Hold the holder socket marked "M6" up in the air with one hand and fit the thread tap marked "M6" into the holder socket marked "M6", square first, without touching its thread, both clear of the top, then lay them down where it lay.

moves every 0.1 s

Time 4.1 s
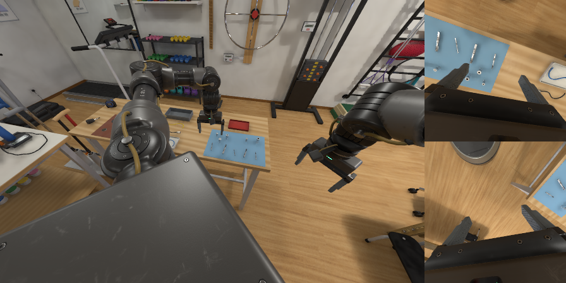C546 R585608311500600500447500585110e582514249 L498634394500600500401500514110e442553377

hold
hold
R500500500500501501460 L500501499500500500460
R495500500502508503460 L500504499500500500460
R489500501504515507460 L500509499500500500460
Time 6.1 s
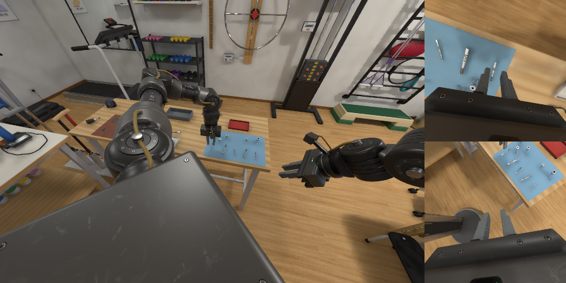C546 R560608315457582537560495580024e613540231 L498657394500600500401500514024e447559378

R500500499
hold
L500499499
hold
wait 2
L500512500e504501501
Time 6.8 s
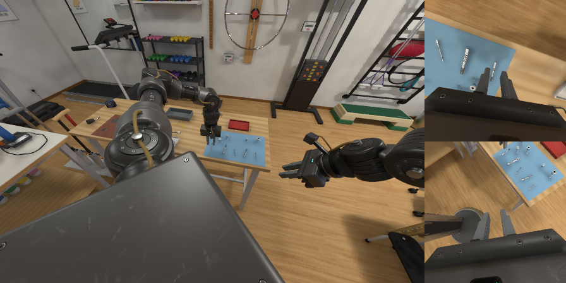C546 R560608315457582537559494580024e613540231 L498657394500600500401500514024e447559378

L500524499500499500500e510505502
L501527499500498500500
L501522500
L500513500501499500500
hold
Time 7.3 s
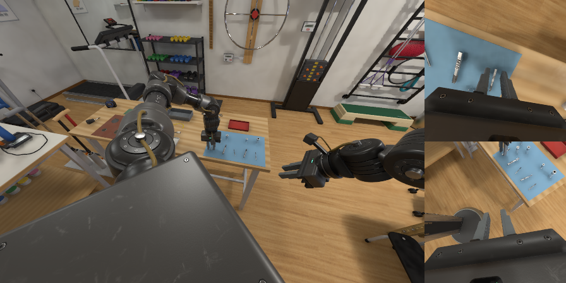C546 R560609315457582537559495580024e613540231 L498668394500600500401500512024e451563379

hold
hold
L500500500
hold
hold
L500501499
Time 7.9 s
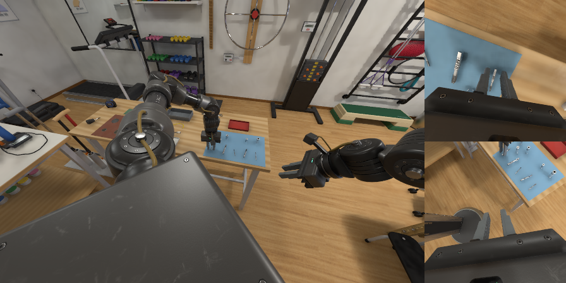C546 R560608315457582537559494580024e613540231 L498668394500600500401500512024e451563379

L500503499
L500505500
L500506500
L500506500
L500506500500501500500
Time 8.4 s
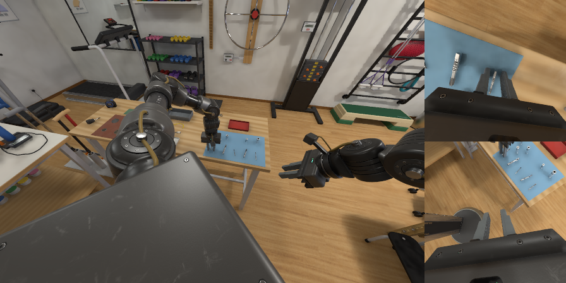C546 R560608315457582537559494580024e613540231 L498671394500600500401500512024e452564379

L500506500
L500500500500500500500
hold
hold
hold
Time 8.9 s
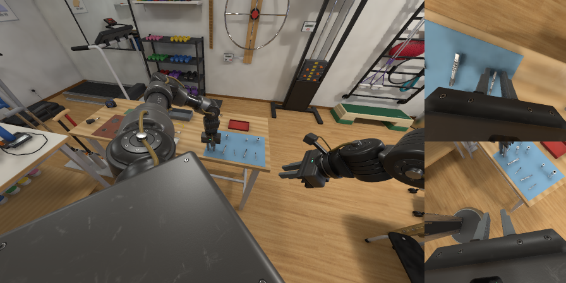C546 R560609315457582537559495580024e613540231 L498671393500600500401500512024e452564378

hold
hold
L500499501500500500476
L500499502
hold
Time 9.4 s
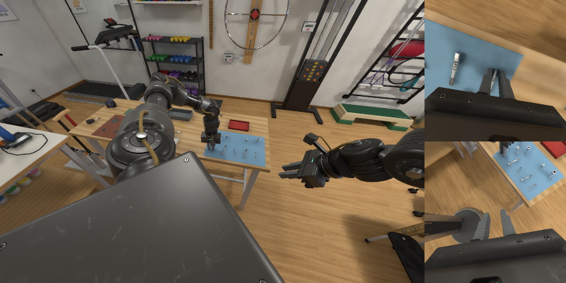C546 R560608315457582537559494580024e613540231 L498671394500600500401500512009e452564379

hold
hold
hold
hold
L500481500
L501464498499503499500
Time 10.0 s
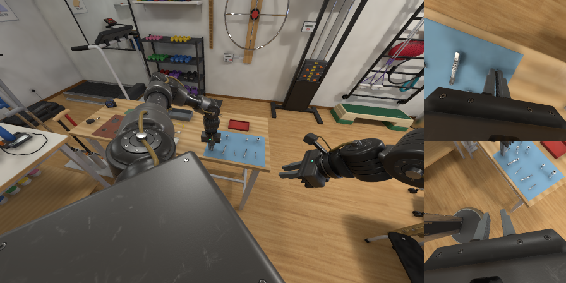C546 R560608315457582537559495580024e613540231 L498668394500600500401500512005e451563378

L503459493497512497500
L504467486495522495500
L506475482494529493500
L506482482494531492500
L507485482495531491500
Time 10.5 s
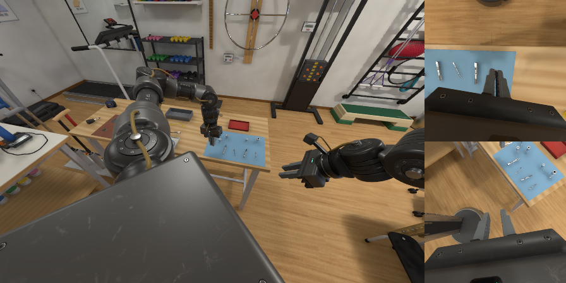C546 R560608315457582537559494580024e613540231 L501652388508599491413511548005e443558377

L507484481496531490500
L507484481496530489500
R499500499500501501500 L506484481497530489500
R495500501500506506500 L507484481497531488500
R490500503499511512500 L507484482498530487500
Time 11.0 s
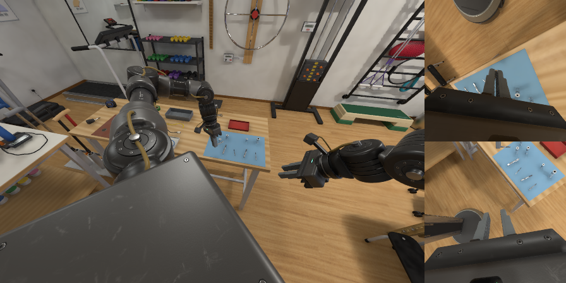C546 R560608315456581539562497578024e614542231 L504644378518596478454528584005e437556375

R486500504498516517500 L507484482499529486500
R484499505498519520500 L507483481499529485500
R483499505497519522500 L506483481500529484500
R483499505496519524500 L506484482501529483500
R483499504496517524500 L506484482501528483500
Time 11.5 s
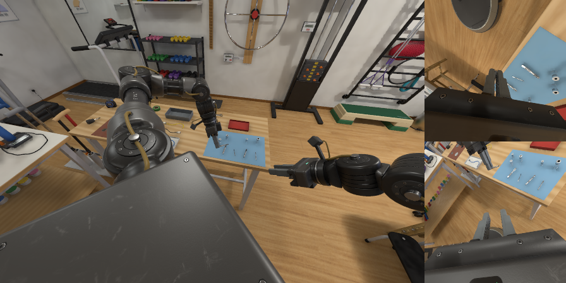C546 R552608318444565551579525555024e618559226 L507636369529589465510533594005e432556373

R483500504495516525500 L506484482502528482500
R483499505495515526500 L507483481502527481500
R483499505495514526500 L507483481503526480500
R483499504494513526500 L506483481503525479500
R483498504493511526500 L506483482504525479500
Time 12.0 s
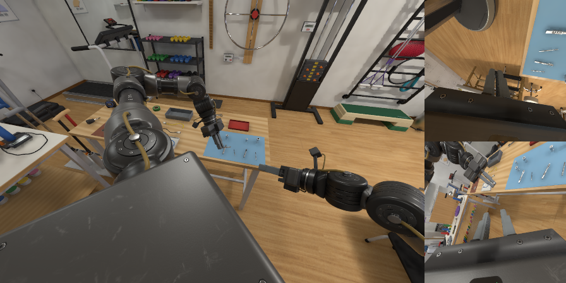C546 R543608320434543562570565530024e616580221 L511628359538580453561516577005e427555371

R483498504493510527500 L506483482505524479500
R483499504493509528500 L506482482505524478500
R484499503493508528500 L506483482505523477500
R484498503493506528500 L506483482506522476500
R484498503492505527500 L506483482507520476500
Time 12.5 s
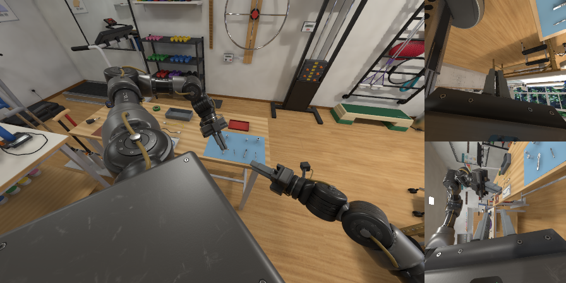C546 R534607322429517568533594511024e608601217 L514619350545568443587480545005e423555369

R484498504492504528500 L506483482507520475500
R484498503492502529500 L506482483507520474500
R485499503492501528500 L505482483507518475500e494504496
R485498503492499528500 L506482483508517474500
R483498504492498528500 L506483483509516474500
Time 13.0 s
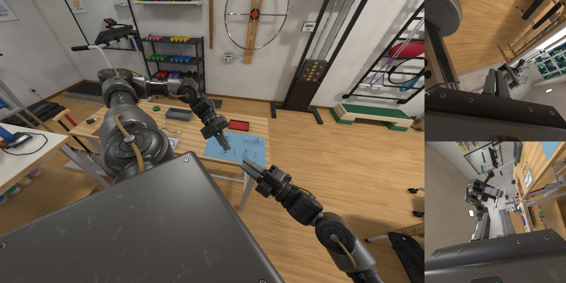C546 R526606324429491569484599496024e594619215 L517610341552554434577437510005e419555367

R480496508493498526500 L503487486507513479500
R476495513494498522500 L503490489505509484500
R477493517497499513500 L502495495502505492500
R480493518499499505500 L501498498
R486495514
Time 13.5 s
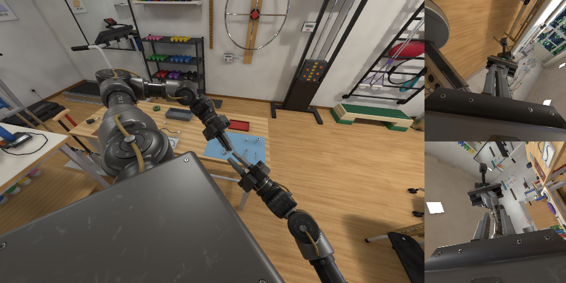C546 R516603331432475569455588487024e579626221 L518606337554547430561421494005e419555366

R491496509 L500500500500500500500
R496498504
hold
L500500499
hold
hold
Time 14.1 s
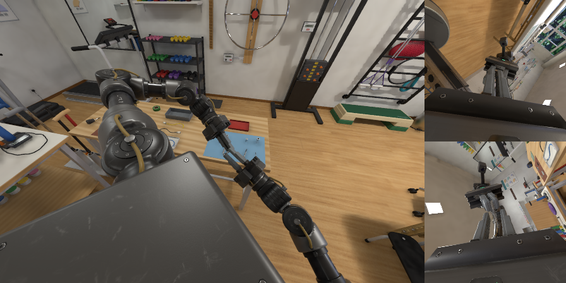C546 R513602334431475568455589487024e577625224 L518606337554547430561421495005e418555366

R500500500500500500476
hold
hold
hold
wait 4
R500500499
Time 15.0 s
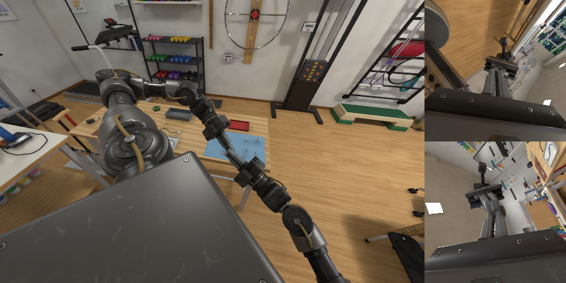C546 R513602334431475568455589487005e577625224 L518606337554547430561421494005e418555366

hold
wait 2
L500499500500500500529
hold
hold
L500500500
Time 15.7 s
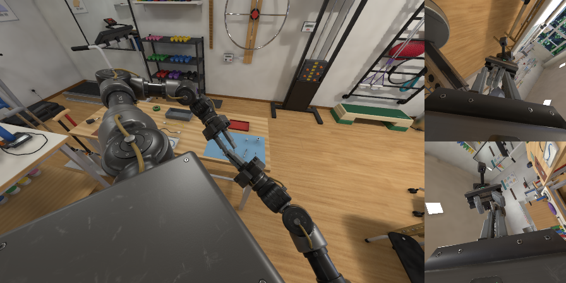C546 R513602333431475568455589487005e577625224 L518605337554547430561421494034e418555366

hold
hold
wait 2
L491494513501500499500
L483491528504500497500
L483503540512500490500
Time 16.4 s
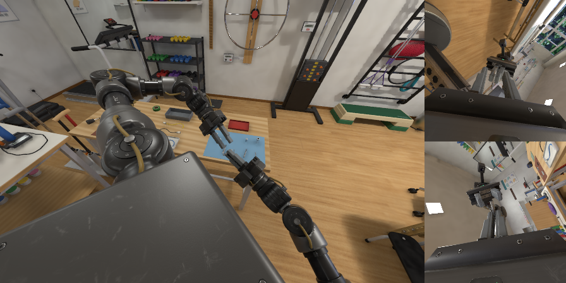C546 R513602334431475568455588487005e577625224 L514603344556548432558419491034e416555364

R500500500499501501500 L490521544521501485500
R506502498496503504500 L495532545526502483500
R514505495492505508500 L498535545528503483500
R520507492488507513500 L498536545529503484500e500504499
R523508491486509516500e493518473 L498535544530503485500
